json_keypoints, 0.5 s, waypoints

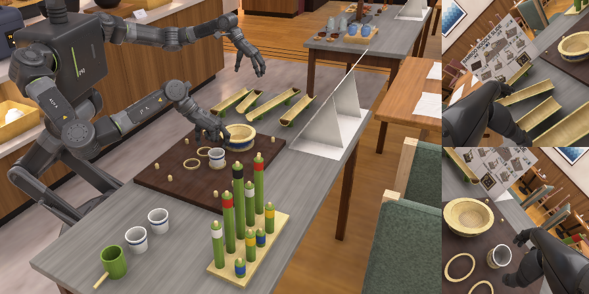R 593 -134 118, 0 0 -100, 99 11 0, 69, tips 15 5 125, 24 89 125, 6 89 125, -10 41 64, -22 40 58. L 610 354 174, 0 0 -100, -93 36 0, 96, tips 15 12 123, 21 -106 124, 4 -106 125, -13 -107 122, -28 -104 102. Base. Camera 961 -1163 801, -26 80 -54, 96 27 -6
{"right": {"points": [592.8, -133.8, 238.0, 548.5, -138.3, 117.9, 637.2, -128.8, 118.0], "thumb": [14.8, 4.9, 124.6], "index": [23.6, 89.3, 125.5], "middle": [6.4, 89.0, 125.3], "ring": [-10.1, 40.9, 64.2], "little": [-21.9, 39.8, 58.4]}, "left": {"points": [610.0, 354.6, 294.1, 555.7, 374.9, 174.1, 664.1, 333.7, 174.1], "thumb": [15.0, 12.0, 123.1], "index": [21.1, -105.7, 124.2], "middle": [4.0, -106.2, 125.3], "ring": [-12.5, -106.9, 121.5], "little": [-28.1, -104.4, 102.2]}, "base": [0.0, 0.0, 0.000]}

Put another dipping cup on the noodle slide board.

{"right": {"points": [539.7, -282.1, 279.0, 495.7, -296.6, 159.1, 583.0, -268.1, 158.8], "thumb": [14.9, 4.1, 124.6], "index": [23.6, 89.8, 125.4], "middle": [6.4, 89.6, 125.3], "ring": [-10.0, 39.9, 66.2], "little": [-20.7, 38.7, 59.7]}, "left": {"points": [609.6, 353.3, 294.6, 555.4, 373.8, 174.7, 663.8, 332.6, 174.6]}}
